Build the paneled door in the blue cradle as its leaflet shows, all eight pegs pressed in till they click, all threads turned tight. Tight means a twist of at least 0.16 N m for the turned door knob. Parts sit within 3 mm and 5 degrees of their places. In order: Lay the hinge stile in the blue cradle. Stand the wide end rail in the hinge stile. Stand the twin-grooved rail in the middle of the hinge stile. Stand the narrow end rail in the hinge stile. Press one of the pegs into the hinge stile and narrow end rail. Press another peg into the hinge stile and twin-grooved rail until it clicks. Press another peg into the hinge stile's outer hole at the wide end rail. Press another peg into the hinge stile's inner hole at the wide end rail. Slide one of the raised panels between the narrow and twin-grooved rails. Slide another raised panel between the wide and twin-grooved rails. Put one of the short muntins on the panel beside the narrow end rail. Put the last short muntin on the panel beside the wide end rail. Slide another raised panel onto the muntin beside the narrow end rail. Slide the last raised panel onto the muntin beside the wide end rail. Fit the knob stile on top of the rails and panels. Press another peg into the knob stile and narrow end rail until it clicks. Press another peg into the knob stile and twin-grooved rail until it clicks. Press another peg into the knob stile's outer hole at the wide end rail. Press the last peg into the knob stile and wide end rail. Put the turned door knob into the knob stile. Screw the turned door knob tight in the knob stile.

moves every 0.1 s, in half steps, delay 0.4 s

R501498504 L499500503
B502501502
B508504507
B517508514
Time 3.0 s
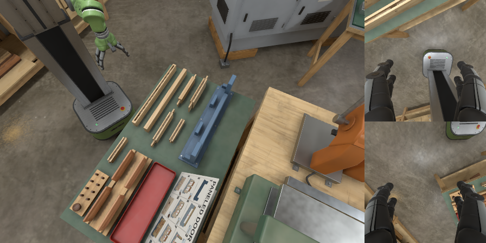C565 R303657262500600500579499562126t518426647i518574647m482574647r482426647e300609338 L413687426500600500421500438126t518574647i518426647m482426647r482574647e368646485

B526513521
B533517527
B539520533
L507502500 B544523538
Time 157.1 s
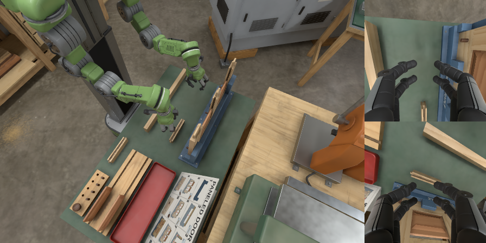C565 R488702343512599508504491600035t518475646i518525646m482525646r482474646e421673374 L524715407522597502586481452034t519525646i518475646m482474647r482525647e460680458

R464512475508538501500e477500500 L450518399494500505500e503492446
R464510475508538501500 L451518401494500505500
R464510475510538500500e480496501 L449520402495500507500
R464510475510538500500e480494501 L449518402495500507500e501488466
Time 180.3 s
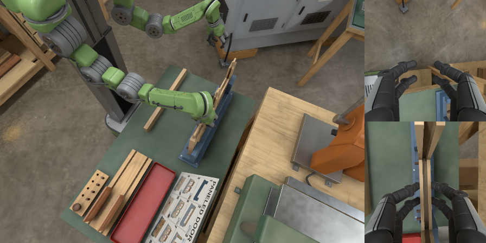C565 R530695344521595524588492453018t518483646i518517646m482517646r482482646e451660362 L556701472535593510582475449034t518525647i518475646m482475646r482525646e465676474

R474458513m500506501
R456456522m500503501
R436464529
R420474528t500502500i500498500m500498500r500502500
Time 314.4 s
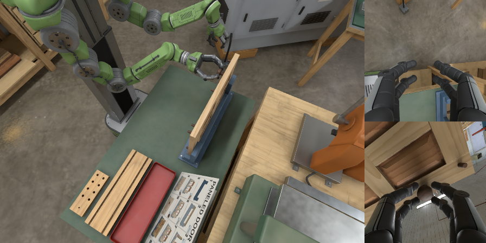C565 R542668391589500454543462582025t518480647i518520647m482520647r482480647e418694397 L556702472534593510583475449035t519525646i518474647m482474647r482525647e463671474

R497498500404500549500
R496498498404502549500
R496500498404502549500e502500499
R497498500404500549500
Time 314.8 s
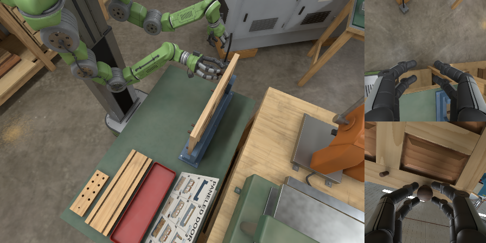C565 R542668391589500454542541581025t518480647i518520647m482520647r482480647e418693397 L556702472534593510583475449035t519525646i518474647m482474647r482525647e463671474

R497498500404500549500
R499498498404500549500
R497498500405500551500
R497498500403500552500
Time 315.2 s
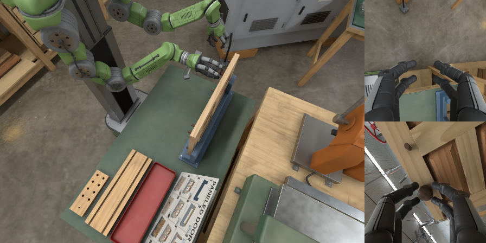C565 R542668391588500453520590538025t518480647i518520647m482520647r482480647e417693397 L556702472534593510583475449035t519525646i518474647m482474647r482525647e463671474

R497500500404500549500
R496500498404500549500
R496500498404500549500e499496498
R497498500404500549500
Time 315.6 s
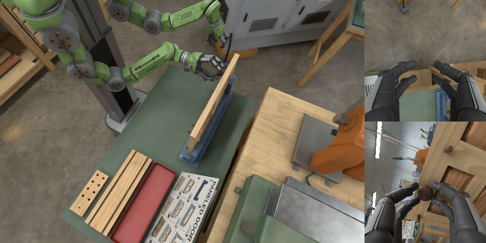C565 R542668391589500454479589460025t518480647i518520647m482520647r482480647e417691397 L556702472534593510583475449035t519525646i518474647m482474647r482525647e463671474

R497498500404500549500
R497498500402500551500
R497498500404500549500
R497498500405500551500
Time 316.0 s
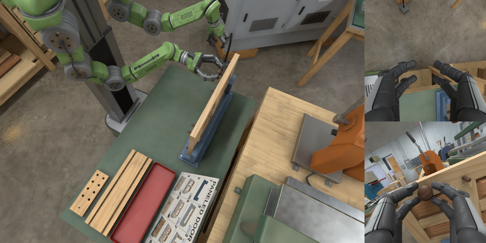C565 R542668391589500453457538418025t518480647i518520647m482520647r482480647e417690397 L556702472534593510583475449035t519525646i518474647m482474647r482525647e463671474

R496498498405500551500e499492498
R497498500404500549500
R499498498404500549500
R499498498404500549500
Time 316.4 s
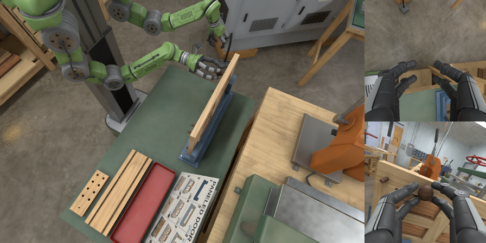C565 R542668391589500454458459419025t518480647i518520647m482520647r482480647e416688396 L556702472534593510583475449035t519525646i518474647m482474647r482525647e463671474

R496498498404500549500
R497500500402500551500
R497500500407500550500t500504500i500497500m500497500r500504500
R497498500426500539500t500506500i500495500m500495500r500506500
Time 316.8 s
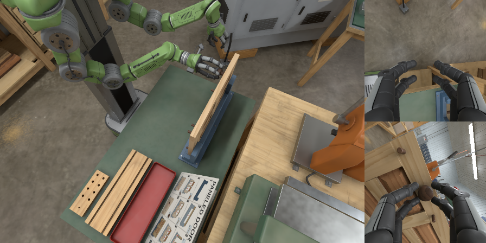C565 R542668391589500454489403478025t518480647i518520647m482520647r482480647e416685396 L556702472534593510583475449035t519525646i518474647m482474647r482525647e463671474

R497498500444500530500t500506500i500494500m500495500r500506500e497472500 Le500502500
R497498500453500525500t500504500i500495500m500495500r500504500
R497498500456500522500t500506497i500491496m500491496r500510495
R497498500470500514500t500516492i500478489m500478489r500524488
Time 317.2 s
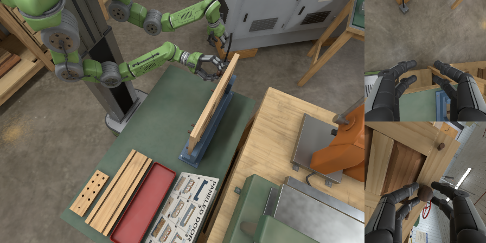C565 R542668391589500454525415547023t518481647i518520647m482520647r482481647e415682396 L556702472534593510583475449035t519525646i518474647m482474647r482525647e463671474

R497498500487500506500
R497498500t500511495i500483492m500482492r500519491
Ri500484493m500484493
Ri500485493r500518492
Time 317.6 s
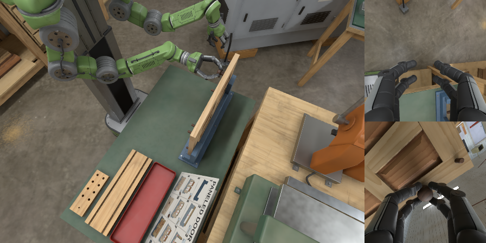C565 R543668391589500454538442572012t518486647i518514647m482515647r482485647e414671396 L556701472534593510583475449035t519525646i518474647m482474647r482525647e463671474

R497498500m500485493
R499498498502500499500
R500498497529500485500
R499498498568500466500e503510500
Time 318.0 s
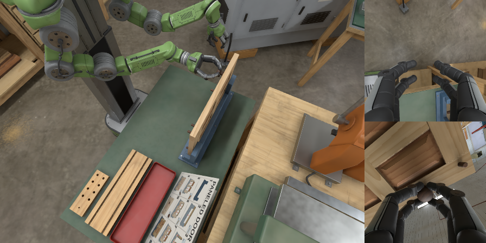C565 R542668391589500454540451577005t520490645i518511645m482512645r482488645e414668396 L556702472534593510583475449035t519525646i518474647m482474647r482525647e463671474

R497498500590500453500
R497498500598500449500t499510495i500484492m500483492r500519491
R497498500596500451500t499512495i500481491m500481491r500521490
R497498500595500449500t499513493i500479489m500478489r500524488
R497498500597500448500
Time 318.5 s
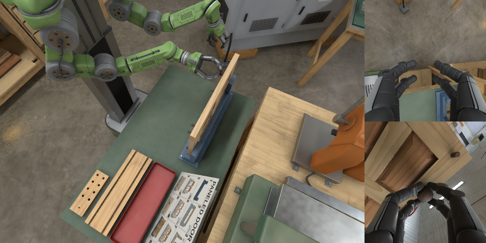C565 R543668391589500453530423556004t520491645i518510645m482512645r482488645e414669396 L556702472534593510583475449035t519525646i518474647m482474647r482525647e463671474

R497500500597500448500t499512494i500480490m500480490r500523489
R497500500595500449500i500481490r500522489
R497498500595500449500
R497498500596498451500
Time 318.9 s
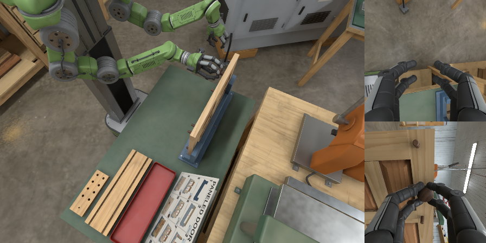C565 R543668391588500453500400499003t520491645i518510644m482511645r482488645e414674396 L556701472534593510583475449035t519525646i518474647m482474647r482525647e463671474

R497498500598498449500
R497500500597500448500
R497498500595502449500
R497498500595500449500
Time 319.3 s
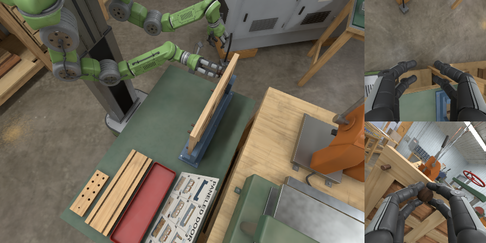C565 R543668391588500453463440429003t520492644i518510644m482511645r482489645e415679396 L556702472534593510583475449035t519525646i518474647m482474647r482525647e463671474

R497498500597500448500
R497498500598500449500
R497498500596500451500
R497498500595500449500
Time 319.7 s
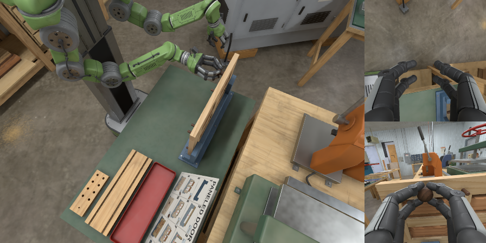C565 R543668391588500453454516413003t520491644i518510644m482511645r482489645e415682396 L556702472534593510583475449035t519525646i518474647m482474647r482525647e463671474

R497498500595500449500
R497498500598500449500
R497498500598500449500
R497498500595500449500
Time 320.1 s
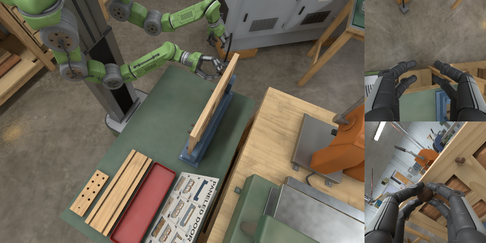C565 R543668391589500454474583450003t520491644i518510644m482511645r482489645e416686396 L556702472534593510583475449035t519525646i518474647m482474647r482525647e463671474

R496498498595500449500
R496498498596500451500
R497498500598500449500
R497498500598500449500
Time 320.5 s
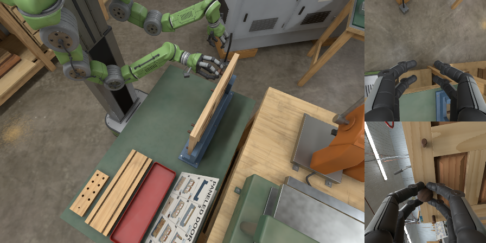C565 R543668391589500454505599510003t520491644i518510644m482511645r482489645e416688397 L556702472534593510583475449035t519525646i518474647m482474647r482525647e463671474

R497498500596500451500
R496498498596500451500
R496498498596500451500t499511495i500482491m500481491r500521490
R496498498597500448500t499508496i500486493m500485493r500517492
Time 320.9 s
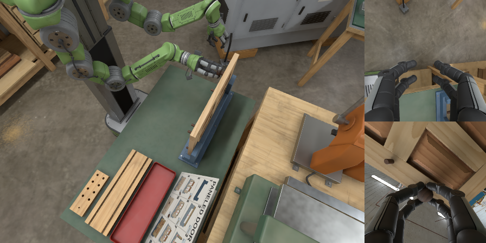C565 R543668391589500454540552576003t520491644i518510644m482511645r482489645e417690397 L556702472534593510583475449035t519525646i518474647m482474647r482525647e463671474

R497498500595500449500t499499499i500496498m500496498r500505497
R497498500569500465500t499491502i500507502m500506502r500494501
R496498498531500485500t499489502i500510502m500509502r500492501
Rt499490502i500511502m500509502r500491501
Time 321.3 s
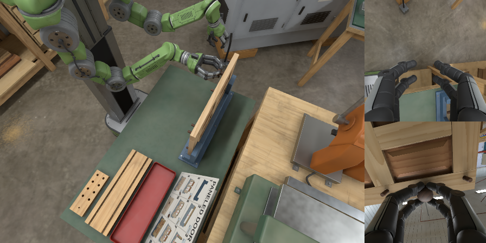C565 R543668391589500454545474585003t520491644i518510644m482511645r482489645e417692397 L556702472534593510583475449035t519525646i518474647m482474647r482525647e463671474

Ri500508501m500506501r500494501
Rt499499500i500502500m500502500r500498500
R497500500t500501500i500499500
Rm500499500r500501500
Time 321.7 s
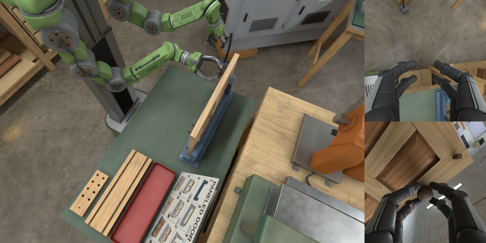C565 R543668391588501453535434567020t519482646i518517646m482517646r482483646e418693397 L556702472534593510583475449035t519525646i518474647m482474647r482525647e463671474

R494500499471500515500
R494498499432500534500
R496498498410500547500
R497500500404500549500
R497498500404500549500
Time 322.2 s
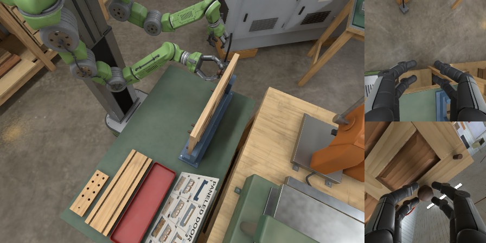C565 R543668391588501453536435567025t519480646i518521646m482521647r482479646e418693397 L556702472534593510583475449035t519525646i518474647m482474647r482525647e463671474

R497500500405500551500
R499498498405500551500
R497498500402500551500
R497498500402500551500
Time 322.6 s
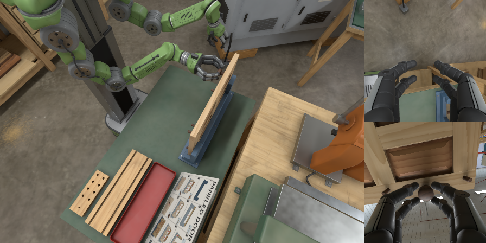C565 R542668391588500453546485588025t519480646i518520646m482520647r482480646e417692397 L556702472534593510583475449035t519525646i518474647m482474647r482525647e463671474

R497498500404500549500
R496500498404500549500
R496498498404500549500
R497498500404500549500
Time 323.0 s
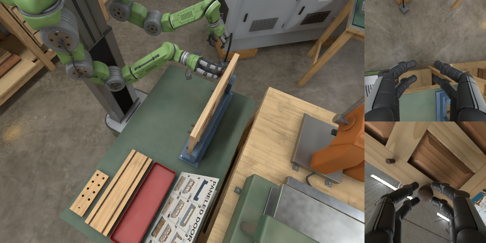C565 R542668391589500454533569564025t519480646i518520646m482520647r482480646e417690397 L556702472534593510583475449035t519525646i518474647m482474647r482525647e463671474

R497498500404500549500
R497498500404500549500
R497498500404500549500
R499498498405500551500
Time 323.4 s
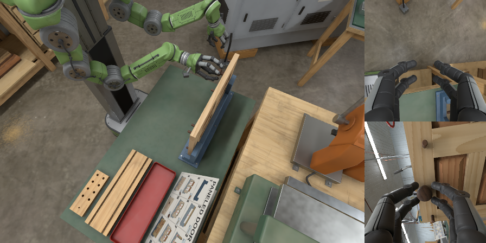C565 R542669391589500454499600500025t519480646i518520646m482520647r482480646e416688396 L556702472534593510583475449035t519525646i518474647m482474647r482525647e463671474

R497498500405500551500
R496498498404500549500
R496500498404500549500
R497498500404500549500
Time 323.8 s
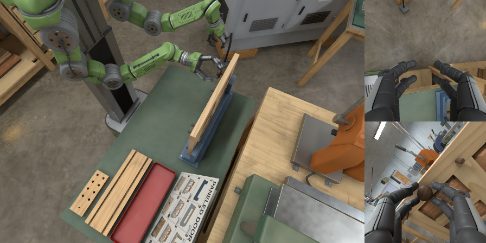C565 R542668391589500454466569436024t519480646i518520646m482520647r482480646e415686396 L556702472534593510583475449035t519525646i518474647m482474647r482525647e463671474

R497498500404500549500
R497498500404500549500
R497500500405500551500
R497498500403500552500
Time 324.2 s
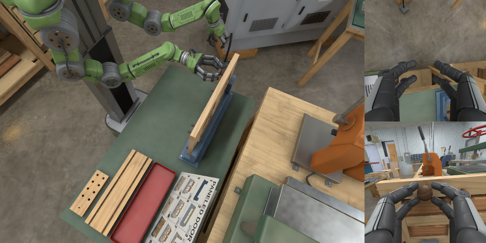C565 R542668390588500453454495412024t519480646i518520646m482520647r482480646e415683396 L556702472534593510583475449035t519525646i518474647m482474647r482525647e463671474

R497498500404500549500
R497498500404498549500
R497498500404500549500
R499498498404500549500
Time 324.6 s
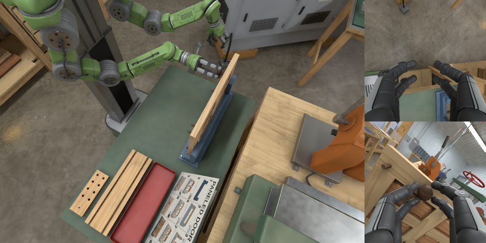C565 R542669391588500453470424442024t519480646i518520646m482520647r482480646e414679396 L556702472534593510583475449035t519525646i518474647m482474647r482525647e463671474

R497500500405500551500t500501500i500499500m500499500r500501500
R497498500405500551500t500505500i500495500m500495500r500505500
R497498500405500548500
R496498498432500534500t500505500i500495500m500495500r500505500
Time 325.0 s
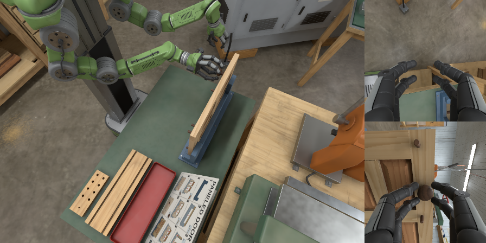C565 R542668391589500454505401509024t519480646i518520646m482520647r482480646e414674396 L556702472534593510583475449035t519525646i518474647m482474647r482525647e463671474

R496500498471500515500t500502499i500498499m500497499r500502499
Rt500515493i500479490m500478489r500521490
Rt500525486i500463478m500463477r500536478
Rt500528483i500461473m500460472r500538474
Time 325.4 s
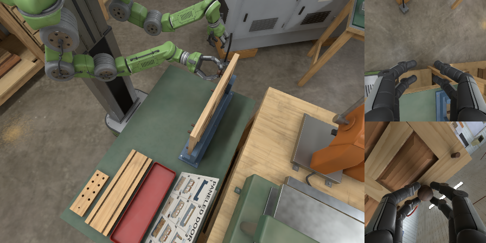C565 R542668391589500454536438570017t519484647i518517646m482517647r482483646e413668396 L556702472534593510583475449035t519525646i518474647m482474647r482525647e463671474

Rt499524486i500464476m500464476r500535477
R499500498t498520488i500467479m500467479r500533479
R500498497502500499500t497517490i500469481m500470481r500531481
R500498497533500484500t498515491i500471483m500472483r500529483
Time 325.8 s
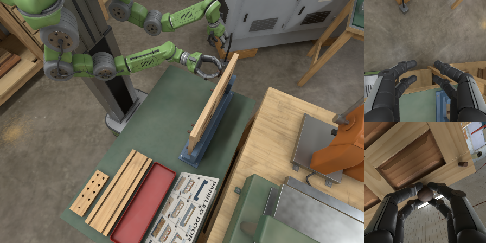C565 R542668391589500454540451577005t520491644i518511644m482510644r482490644e413667395 L556702472534593510583475449035t519525646i518474647m482474647r482525647e463671474

R499500498571500463500t498514492i500472484m500473484r500528484
R497500500590500453500i500473485m500474485r500527485
R497500500596500451500i500474485
R497500500598500449500t498513493r500526486
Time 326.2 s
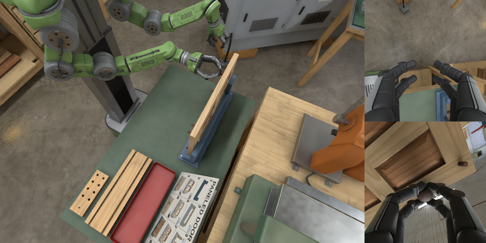C565 R543668391589500454540450577000t521494643i518510644m482509644r482489644e414667396 L556702472534593510583475449035t519525646i518474647m482474647r482525647e463671474

R497500500598500449500i500474486m500475486
R497500500598500449500i500475486
R497500500595500449500t498512493m500476486r500525486
R497500500595500449500i500476487m500476487r500524487
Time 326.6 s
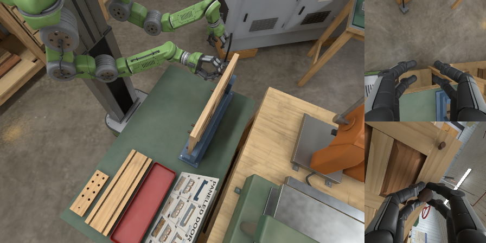C565 R543668390589500454517407532001t521493643i518510644m482509644r482489644e414671396 L556701472534593510583475449035t519525646i518474647m482474647r482525647e463671474

R497498500596500451500
R497498500598500449500
R497498500597500448500
R497498500595500449500
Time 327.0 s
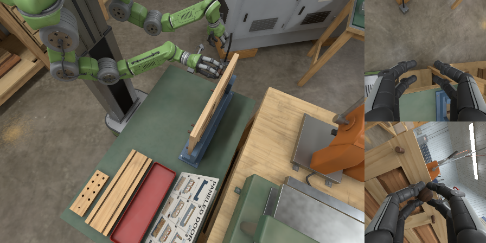C565 R543668390589500454480410462001t521493643i518510644m482509644r482489644e414676396 L556701472534593510583475449035t519525646i518474647m482474647r482525647e463671474

R497498500596500451500
R497498500596500451500
R497498500595500449500
R497498500597500448500
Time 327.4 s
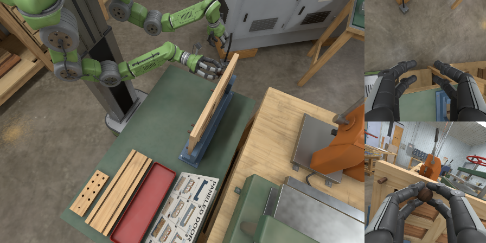C565 R543668390589500454458459419001t521493643i518510644m482509644r482489644e415681396 L556702472534593510583475449035t519525646i518474647m482474647r482525647e463671474

R497498500598500449500
R497496500598500449500
R497496500596500451500
R497498500596500451500
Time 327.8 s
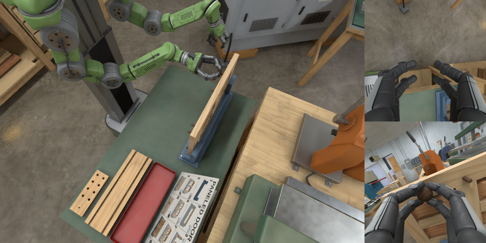C565 R543668390589500454459547422002t521493643i518510644m482509644r482489644e415684396 L556702472534593510583475449035t519525646i518474647m482474647r482525647e463671474

R497498500598502449500
R497498500598502449500
R496498498595500449500
R496498498597500448500
